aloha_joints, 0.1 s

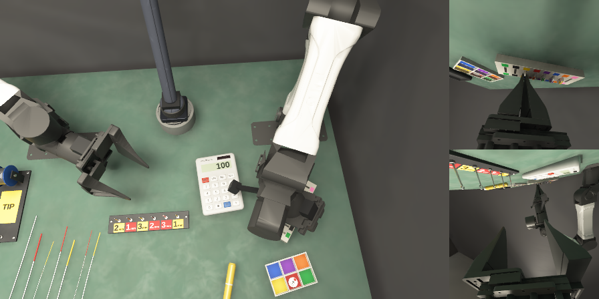R joints 51 -61 173 -11 78 -6, 206 -72 112, 45 88 -18, -89 44 -6, 75. L joints 23 -10 136 48 122 76, 288 259 31, 30 44 -85, -81 58 1, 3. Camera 393 120 701, -38 1 -92, 6 100 -2
[0.409, -0.180, 2.369, 0.831, 2.121, 1.324, 0.03, 0.883, -1.060, 3.011, -0.198, 1.356, -0.100, 1.00]

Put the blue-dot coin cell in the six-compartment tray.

[0.409, -0.180, 2.369, 0.831, 2.121, 1.324, 0.00, 0.883, -1.060, 3.011, -0.198, 1.356, -0.100, 1.00]
